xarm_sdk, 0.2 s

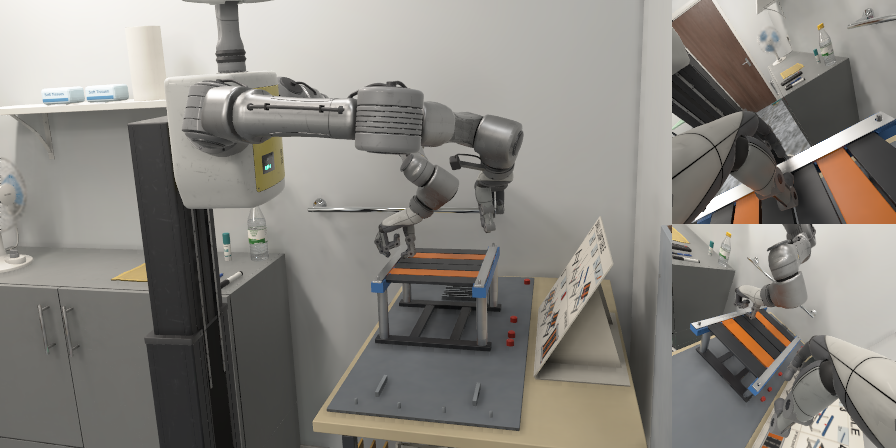R 593 -2 325, 0 0 -100, -9 100 0, 17, tips 16 28 122, 17 74 124, 7 47 80, -11 43 71. L 365 251 190, -7 11 -99, 100 -5 -7, 14, tips 16 -30 122, 18 -73 124, 7 -49 69, -11 -46 61. Base. Camera 578 -1435 687, -21 95 -23, 98 20 -6
right.set_servo_cartesian([593.0, -1.9, 324.9, -179.9, -0.1, -174.9])
right.set_gripper_position(137)
right.move_thumb(16.0, 27.7, 121.8)
right.move_index(17.5, 74.1, 123.8)
right.move_middle(6.9, 47.0, 80.4)
right.move_ring(-10.9, 43.4, 71.3)
left.set_servo_cartesian([364.6, 251.2, 189.8, -175.7, -5.9, 86.6])
left.set_gripper_position(117)
left.move_thumb(16.3, -30.1, 122.4)
left.move_index(18.3, -72.5, 124.3)
left.move_middle(6.7, -48.6, 68.6)
left.move_ring(-10.9, -46.1, 61.0)
base.move(0.0, 0.0, 0.0)

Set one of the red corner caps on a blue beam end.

right.set_servo_cartesian([619.4, 55.4, 331.9, -179.8, 0.3, -165.9])
right.set_gripper_position(133)
right.move_thumb(15.8, 27.8, 121.7)
right.move_index(17.2, 74.6, 123.3)
right.move_middle(6.9, 46.3, 80.0)
right.move_ring(-10.9, 43.4, 70.9)
left.set_servo_cartesian([381.4, 267.8, 202.0, -176.2, -6.3, 97.2])
left.set_gripper_position(164)
left.move_thumb(15.7, -25.7, 122.4)
left.move_index(16.9, -76.5, 124.3)
left.move_middle(6.7, -48.6, 74.6)
left.move_ring(-10.9, -44.1, 69.0)
base.move(0.0, -0.1, 0.0)
